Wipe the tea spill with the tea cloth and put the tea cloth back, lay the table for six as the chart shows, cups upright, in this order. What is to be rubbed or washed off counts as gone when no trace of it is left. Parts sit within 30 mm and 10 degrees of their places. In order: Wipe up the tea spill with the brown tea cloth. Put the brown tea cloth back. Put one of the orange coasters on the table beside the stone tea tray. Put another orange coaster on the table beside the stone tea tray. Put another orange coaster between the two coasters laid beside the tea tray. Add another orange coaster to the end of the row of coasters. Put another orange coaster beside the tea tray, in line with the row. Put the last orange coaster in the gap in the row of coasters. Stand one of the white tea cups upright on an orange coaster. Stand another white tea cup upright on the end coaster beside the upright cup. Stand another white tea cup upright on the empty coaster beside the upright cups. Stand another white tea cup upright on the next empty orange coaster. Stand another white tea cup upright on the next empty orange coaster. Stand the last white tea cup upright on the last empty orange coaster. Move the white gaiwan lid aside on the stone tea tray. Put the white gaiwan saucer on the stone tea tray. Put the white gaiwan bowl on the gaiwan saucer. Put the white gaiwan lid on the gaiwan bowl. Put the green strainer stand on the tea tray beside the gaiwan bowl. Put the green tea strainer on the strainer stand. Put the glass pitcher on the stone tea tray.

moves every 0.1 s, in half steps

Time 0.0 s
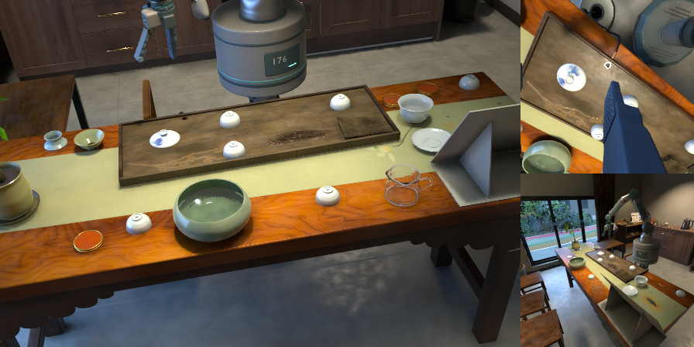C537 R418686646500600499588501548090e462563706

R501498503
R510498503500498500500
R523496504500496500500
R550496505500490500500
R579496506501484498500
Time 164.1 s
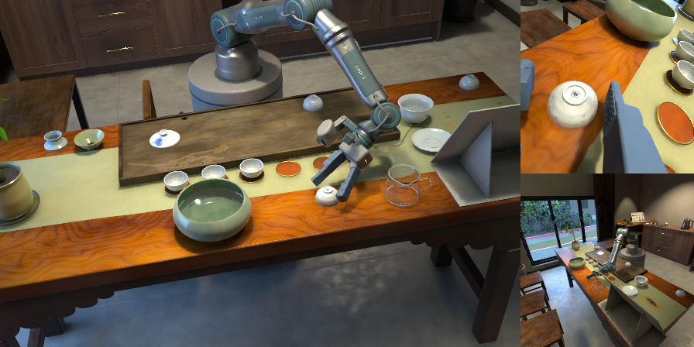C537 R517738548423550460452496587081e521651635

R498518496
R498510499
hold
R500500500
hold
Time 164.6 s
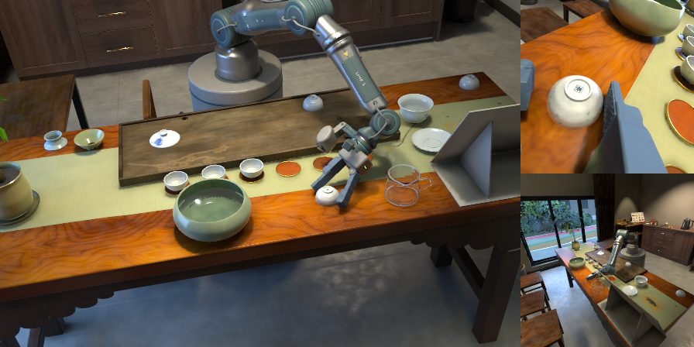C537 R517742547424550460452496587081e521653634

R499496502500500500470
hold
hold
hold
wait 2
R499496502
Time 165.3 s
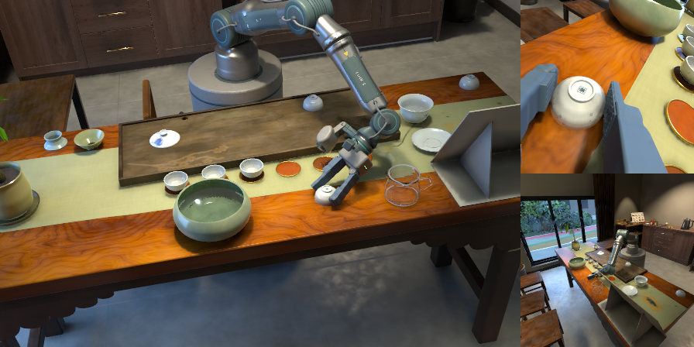C537 R517741547423550460452496587060e521653634

R499492502
R499480502
R499466502
R499460502
R499466502
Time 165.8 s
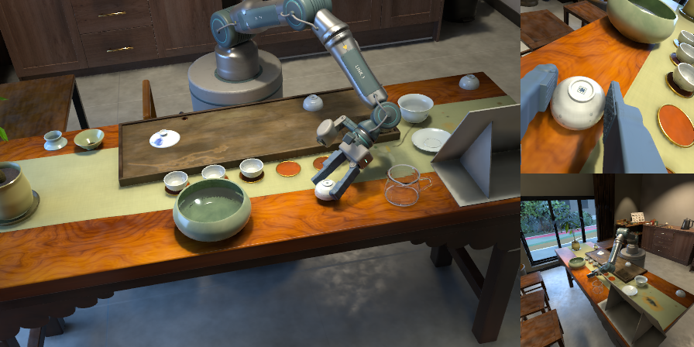C537 R517735547424550460451496587060e520650636

R497480501
R497490501
hold
R499496502
hold
R499496502
R501488503499500497500
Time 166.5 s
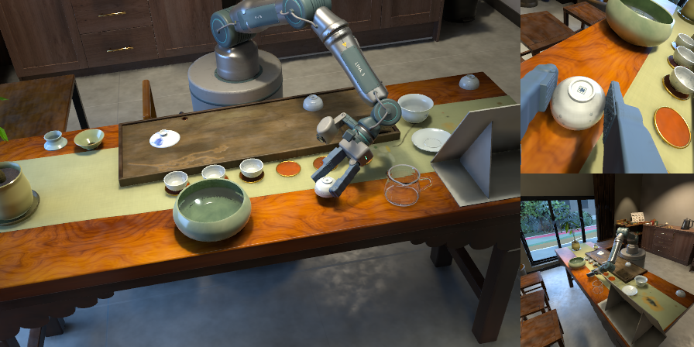C537 R517734547423550460452496587060e520649636

R504478505501500496500
R512468515503504485500
R521470523505508474500
R533478535505512461500
R542494544507514451500
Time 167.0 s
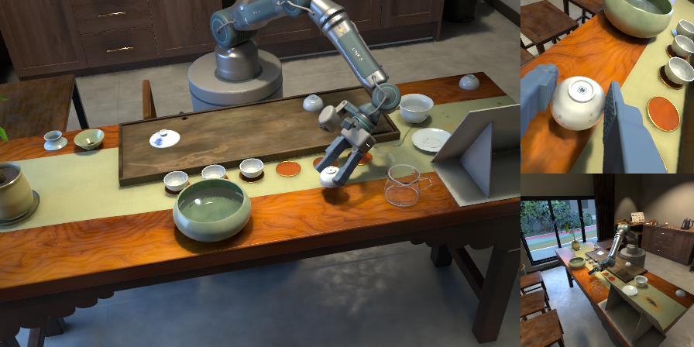C537 R521729551431563464455502589060e517640640

R547502550509516444500
R549504549512516442500
R550504548511516440500
R553502551511516440500
R554500551510516443500
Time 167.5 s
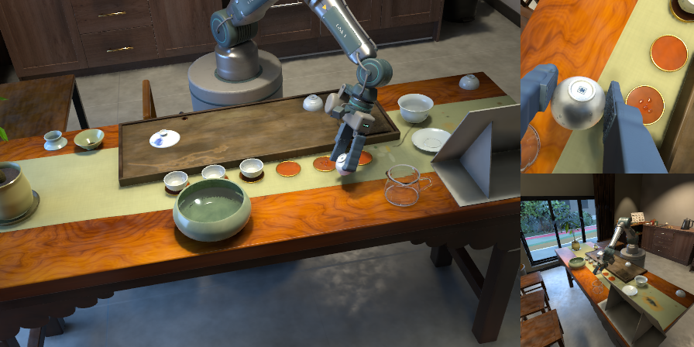C537 R534730563464591477471513595059e509626646

R553500551510516443500
R552500550511516441500
R551500551511516441500
R551498547509516443500
R550496545509516445500
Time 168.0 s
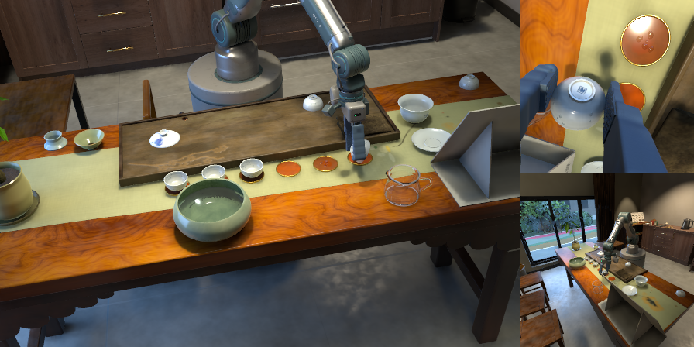C537 R548730575509599487491514599059e500616652

R546494543509514449500
R541494539508512452500
R538496536508512456500
R537496533507512460500
R534496530506510462500
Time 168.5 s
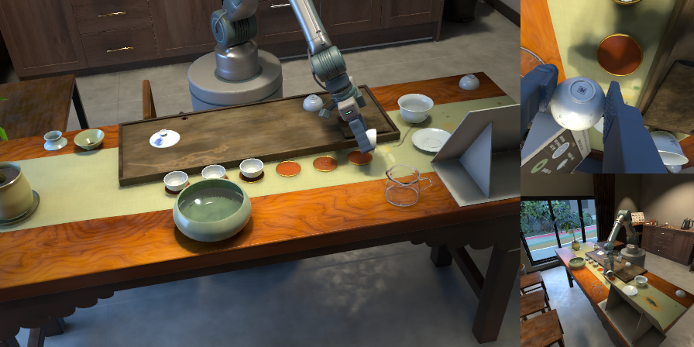C537 R557730583542590490506509599059e495611654

R531498529505510464500
R527506527504508468500
R522520524504506472500
R516538517504504480500
R507552509503504488500
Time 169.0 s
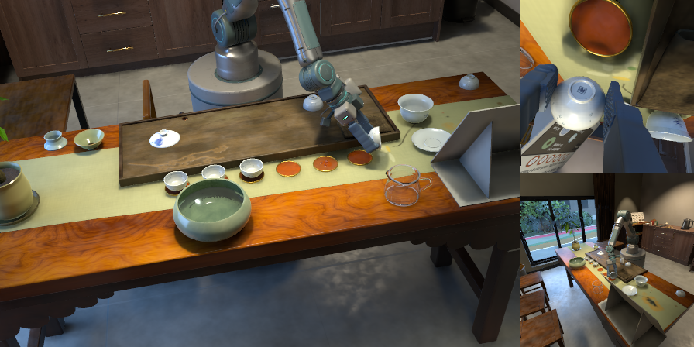C537 R565733590564576489515502599059e495613652

R503548506
R499536504
R498520502
hold
R500502502
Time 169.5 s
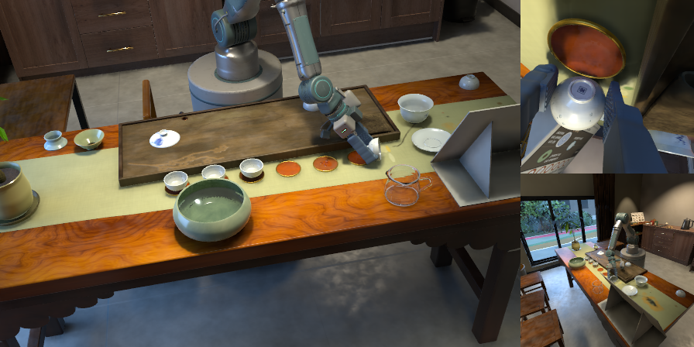C537 R565742590566574489516501599059e497618647

R498498502500500500522
hold
hold
R500498502
hold
